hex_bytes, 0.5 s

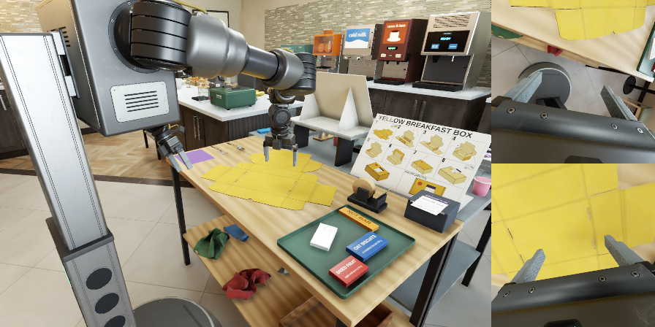R 138 446 1023, 8 98 16, 89 0 -45, 110. L -252 441 960, 47 87 -15, 55 -42 -72, 110. Base. Camera 1349, -1 41 91, 100 2 0

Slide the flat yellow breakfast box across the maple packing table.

809791C3B8097F67E322E7FE8018038008008008B4800800800
